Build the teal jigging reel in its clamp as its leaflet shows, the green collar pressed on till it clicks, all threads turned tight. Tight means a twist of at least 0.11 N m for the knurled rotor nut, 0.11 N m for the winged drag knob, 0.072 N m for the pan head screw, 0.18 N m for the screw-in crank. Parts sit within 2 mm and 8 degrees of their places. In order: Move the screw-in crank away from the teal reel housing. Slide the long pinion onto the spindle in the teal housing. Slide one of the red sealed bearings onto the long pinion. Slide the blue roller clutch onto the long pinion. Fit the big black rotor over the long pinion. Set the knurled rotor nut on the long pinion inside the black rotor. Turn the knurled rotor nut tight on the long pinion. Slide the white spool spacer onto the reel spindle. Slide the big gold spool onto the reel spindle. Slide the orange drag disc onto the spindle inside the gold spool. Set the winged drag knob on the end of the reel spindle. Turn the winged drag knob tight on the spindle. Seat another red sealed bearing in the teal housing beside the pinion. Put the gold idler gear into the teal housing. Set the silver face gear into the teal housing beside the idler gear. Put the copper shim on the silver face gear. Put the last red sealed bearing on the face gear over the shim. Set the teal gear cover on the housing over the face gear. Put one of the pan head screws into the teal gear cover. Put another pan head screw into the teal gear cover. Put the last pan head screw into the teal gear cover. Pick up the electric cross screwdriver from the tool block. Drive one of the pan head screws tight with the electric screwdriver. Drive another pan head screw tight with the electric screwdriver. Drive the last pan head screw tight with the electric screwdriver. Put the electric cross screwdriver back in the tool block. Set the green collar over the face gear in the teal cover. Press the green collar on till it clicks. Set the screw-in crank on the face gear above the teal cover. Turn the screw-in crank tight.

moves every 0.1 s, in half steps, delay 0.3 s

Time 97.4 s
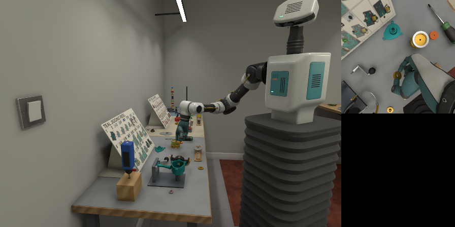C512 R506605526493570429478569569011t518528607i518564608m506545562r490542556l478542551e590559577

R501496462474506490500
R499496450466508486500
R499496450463508485500
R502498450465510484500
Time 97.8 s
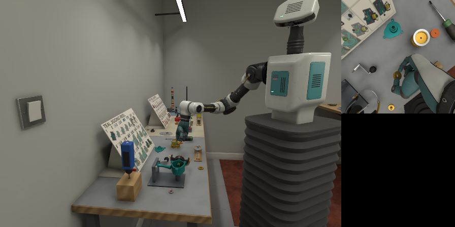C512 R506605523493564424482575564011t518528607i518564608m506545562r490542556l478542551e589560577

R502498450466510486500
R502500450466508486500
R502502450466508486500
R502504450466510486500
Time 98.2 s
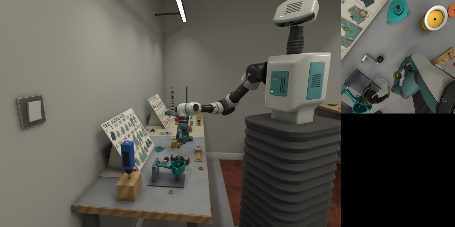C512 R506604513494545411494589545011t518528607i518564608m506545562r490542556l478542551e588561575

R504508449465510484500
R503514452465510484500
R505518454466508486500
R506518455469508489500
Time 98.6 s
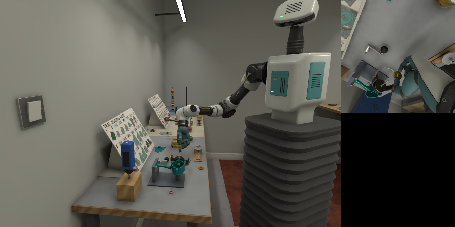C512 R507605503491523403506597523011t518528607i518564608m506545563r490542556l478542551e587565570

R507518460473508488500
R504510476484506492500
R503502490
hold
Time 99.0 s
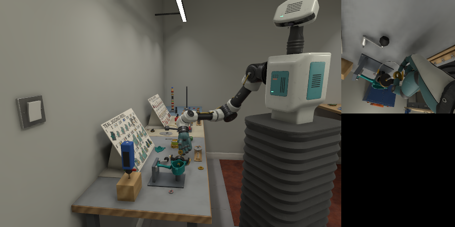C512 R507608494487503401516599501011t518528607i518564608m506545562r490542556l478542551e589570564

R502498499
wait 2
R498498474498500501500
R494498449496500501500
R492496431
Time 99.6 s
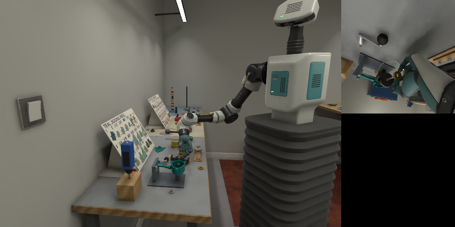C512 R507608493485500401517598498011t518528607i518564608m506545562r490542556l478542551e589571564

R492496431
R493496445
R496498465
R499498478
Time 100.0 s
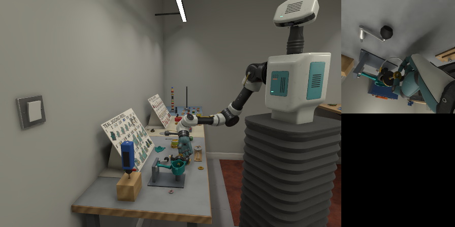C512 R506608483485498401517598496011t518528607i518564608m506545562r490542556l478542551e588577552

R501498484
R501498492500502500500
R501498494
hold
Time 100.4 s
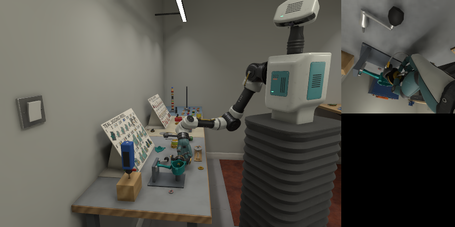C512 R505608477486498401517598496011t518528607i518564608m506545562r490542556l478542551e588579546

hold
hold
hold
hold
R501498494499500486500
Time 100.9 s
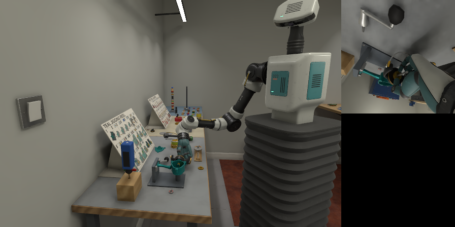C512 R505608477485498401517598496011t518528606i518564608m506545562r490542556l478542551e588579546

R501498494495500471500
R501496494493500462500
R501496494494500459500
R501496494494500459500
R501496494493500462500
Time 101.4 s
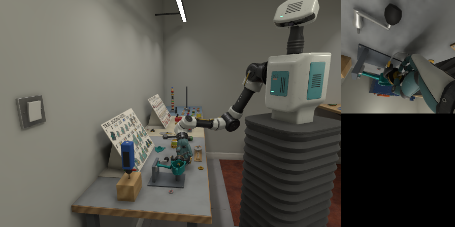C512 R505608477484498401532595494011t517528606i518564608m506545562r490542556l478542551e584578546

R502496496496498475500
hold
hold
hold
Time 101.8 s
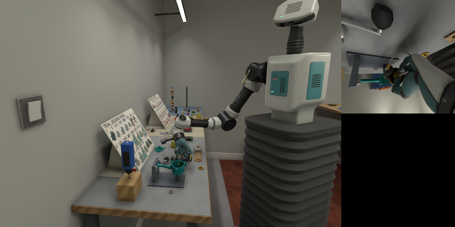C512 R505608477484499401553584491011t517528606i518564608m506545562r490542556l478542551e579577544

Rt500502499i500497499
Rt499500500i500499500
Rt500498500i500502500
Rt500497500i500502500
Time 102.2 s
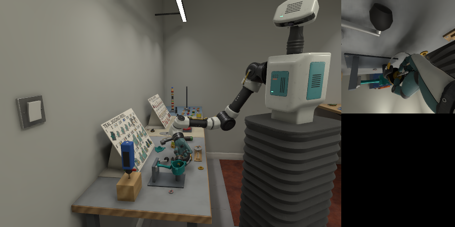C512 R505608477485499401554584491011t517528606i518564608m506545562r490542556l478542551e578577544

Ri500502500
hold
R502498503t500501500
R503498513t500501500
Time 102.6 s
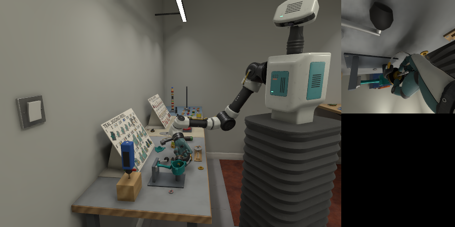C512 R505608476485499401554584491015t517526606i518566608m506545562r490542556l478542551e578577543

R505496526
R504492538
R507492548
R510496558
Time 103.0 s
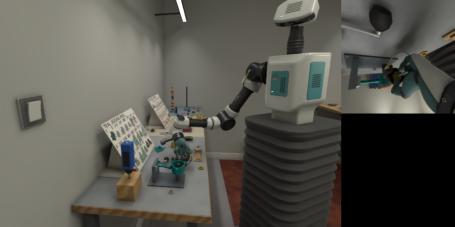C512 R505608478485499401554584491014t517526606i518566608m506545562r490542556l478542551e579576546

R512486561m500499505r500498503l500499501
R512468559m500499506r500498506l501498505
R512456549i499501500m500500506r500499505l500498504
R510458533m500500506r500500503l501499505
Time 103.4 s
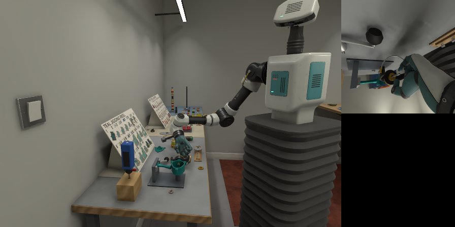C512 R506607489485499401554584491014t517526606i518567608m506544564r490541557l478542551e580572556

R508470517m500500505r500500502l500499504
R504484505m500500504r500500502l501499504
Rr500500502l500500502
Rr500500502
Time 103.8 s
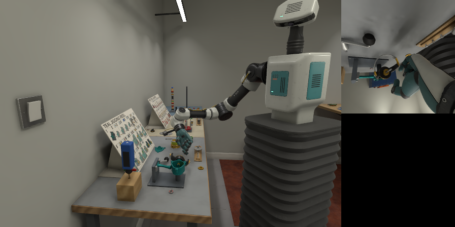C512 R508600497485499401554584491014t517526606i517568608m506544572r490540562l479539557e581565566

Rr500500502l500500501
Rr500500502
Rt500497504i500503505m500500504
Rt501488514i500515515m499505523
Rt500474517i502528516m498522542
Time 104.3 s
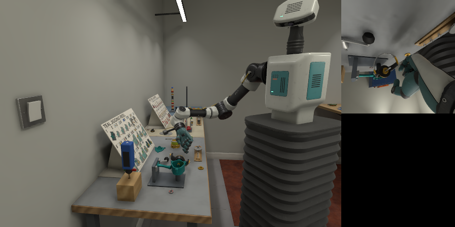C512 R508599497485499401554584491014t517526606i517568608m506544574r490540565l478539560e581565567

Rt500469511i506528509m497554543
Rt499476503i506520501m498555525
Rt498488499i505509499m503538506
Rt498495499i502503499
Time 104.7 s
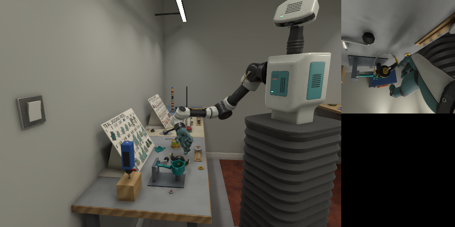C512 R508599497485499401554584491066t517501624i519597625m503568619r490540566l478539560e581565567

hold
Rt499501500i500498501m501498500
R502500499502498509500t500513501i500489500m500487500
R502508499503496520500t500515501i500490500
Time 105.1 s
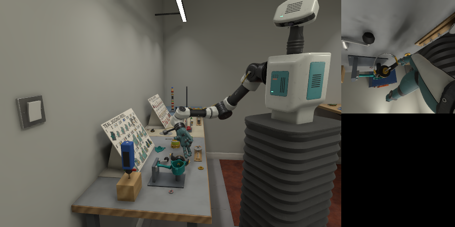C512 R508599497485499401554584491096t515488623i523603625m506605625r490540566l478539560e581565567

R500512497505494529500t500513500i500491499m500488500
R499514496507492532500t500512500i500490499m500488500
R498514497508492534500t500514500i500489500m500488500
R498514497507490532500t500514500i500487500m500488500
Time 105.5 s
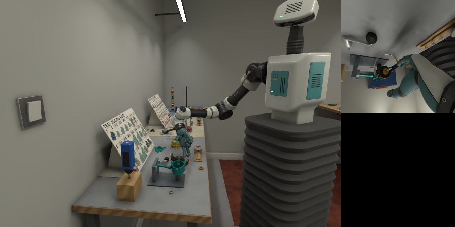C512 R508601497487499401544589493074t515503624i523591626m506592625r490540566l478539560e582566567

R496516495507490532500t500511500i500488500m500488500
R496516495507490532500t500509500i500488500m500488500
R495516494506492534500t500503500i500498500m500498500
R495516494506492534500t501518495i499491498m500492497r500500498l501501498
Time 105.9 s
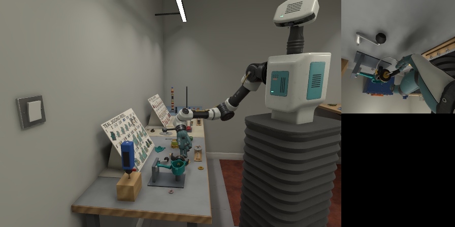C512 R507604496494502400523597500042t515519624i523576625m506576625r490540566l478539560e584568565

R496512495504494525500t500501500i500498500m500498500r499500500l501500500
R499504496504496512500t501515496i499490498m500491498r500500499l500500499
Rt499494502i501503501m500502502r500500501l500500501
Rt501511498i500495499m500495499r500500499l500500499
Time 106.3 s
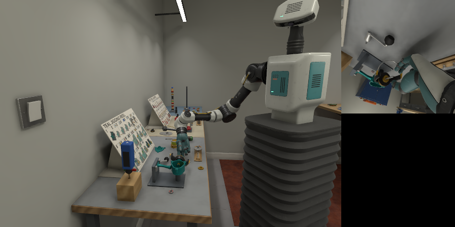C512 R507608495499504400502600504021t516531622i523567624m506567624r490540565l479539559e586570563

Rt499492502i501504501m500503501r500500501l500500501
hold
hold
hold
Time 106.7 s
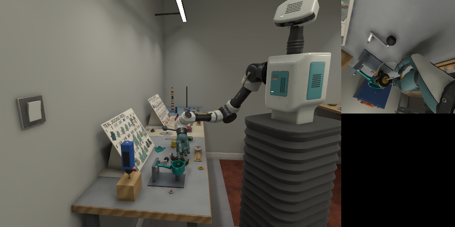C512 R507608495500505400501600505015t516535623i523564624m506564624r490540565l479539559e586570563

hold
R500496480501500512500
R498496461502500526500
R497494450503500533500
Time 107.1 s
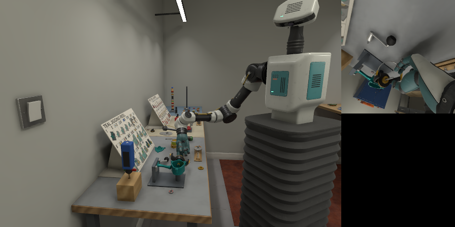C512 R507608495499505400501600505026t515526624i524568625m506568625r490540566l478539560e586570563

R497494450504500532500
R495494454505502529500
R495496458505502526500
R496496468502502516500
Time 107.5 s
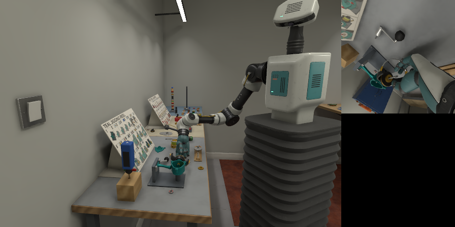C512 R506608487499507400482598507027t515526624i524568625m506568625r490540566l478539560e590575557

R499496476500500507500
hold
R501498494
hold
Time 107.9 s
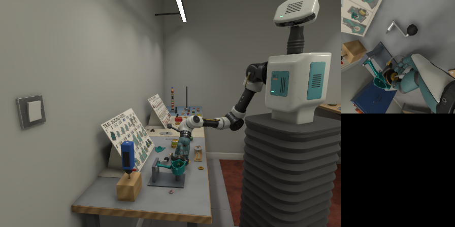C512 R505608481497509400470595509027t515526624i524568625m506568625r490540566l478539560e593580550

hold
R502498499t500502500i500498500m500498500
R502500499t500505500i500496500m500496500
Ri500496500m500496500
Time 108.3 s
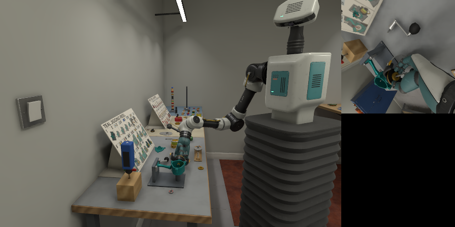C512 R505608480497509400470595509027t515526624i524568625m506568625r490540566l478539560e593580549

R499500498500500493500t500505500i500496500m500495500
R499500498495500464500t500499500i500495500m500501500
R499500498491500429500t501505499i500499500m500499500l501500499
R500500497486500407500t502513497i499497499m500496498r500500497l501500497
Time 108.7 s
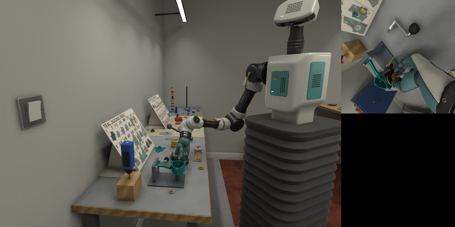C512 R505608480497509400471595509021t515529625i524564625m506564625r490540566l478539560e593580549

R500500497485498403500t503519494i498494498m500492497
R502502499485498403500t503519494i498493498r500500497l501500497
R503500498488498409500t502514496i499495498m499495498
R503500498492500438500t501504499i500498499m500498499r500500501l500500501
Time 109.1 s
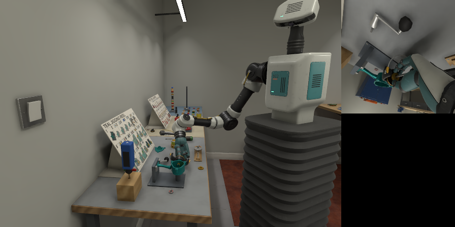C512 R505608480499501400526597501019t514530624i524563625m507564625r490540564l479539558e579576546

R503498498497500477500t500498500i500501500m500501500
R502496499504500532500t500496500i500503500m500503500
R502494499510500575500t500497500i500504500m500504500
R503492500517500603500
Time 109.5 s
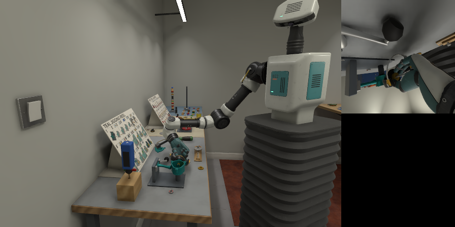C512 R504609480499495400564577495020t514528624i524563625m506564625r490540564l479539557e569572540

R504490499518500615500
R503490498517500621500t501499500m500499500
R505492496517500623500t501502500m500500501r500500502l500500502
R505494496517500623500t501506500i500496500m500496500
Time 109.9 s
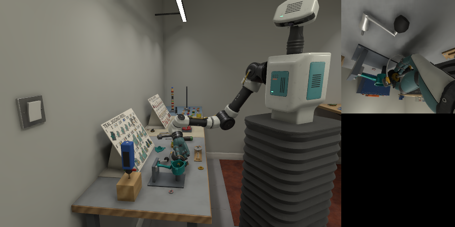C512 R504608480500504400508600504027t514526624i524567625m506568625r490540564l479539558e583577547

R505494496517502621500t501505500m500495500
R504496499514502593500t500505500i500496500m500495500
R502496499508502549500t500503499i500499500m500498499
R499498498499502488500t500510497i499495498m500495497r500501498l500500498
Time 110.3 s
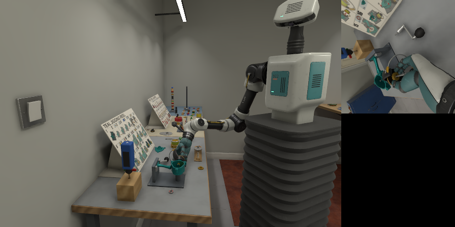C512 R505608480493513401433573514021t515529624i524565625m506566626r490540566l479539560e604582548

R496500498489502430500t501516495i499492498m500491496r500500497l501500497
R494502499483502392500t501514496i499493498m500492497r500500497
R496504501482500378500t502514495r500500497l501501497
R498504501483498377500t503517495i499494498m499491497r500500497
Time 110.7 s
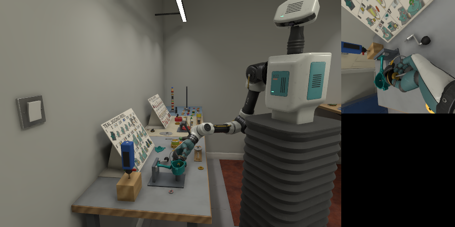C512 R505608480492513401431571515019t514531624i524564625m506566625r490540564l479539558e605583547

R500504500484498374500t503517494r500500497l500500498
R502504499484498378500m500492497r500500497l500500498
R504502499484498384500t503518494m500493497l500500498
R504500499486498407500t502511497i499497499m500496498l500500499
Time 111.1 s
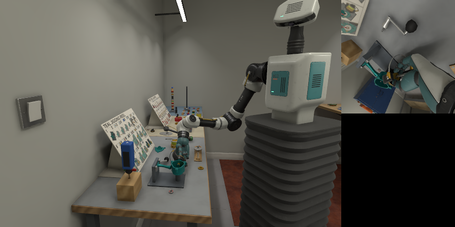C512 R504608480499504400506600503018t514530624i524563625m506564625r490540561l479540555e584578547

R504498499492498443500t500502500i500499500m500499500r500500501l500500501
R504498499500498493500t500498500i500502500m500501500
R503494500507500545500t500497500i500503500m500503500
R502492499512500584500
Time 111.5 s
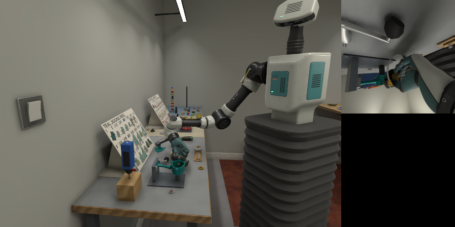C512 R504608480499495400563577495019t514530624i524563625m506565625r490540559l479540553e569572540

R503492498516500609500i500501500
R503492498518500618500m499500500
R503492498517500621500r500500501
R505492496517500623500t501505500i500497500m501496500r500500506l500499505
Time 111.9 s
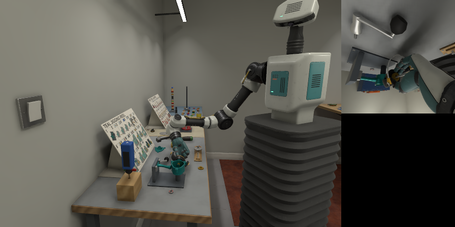C512 R504608480500502400522597502025t514527624i524566625m506567625r490540560l479540554e579576546

R505492496517502623500
R505494496516502616500i500497500m501496500
R503496498512502581500t499504499i499499500m500498499
R502498499504502535500t500510497i499496499m499494498r500501498l501501498
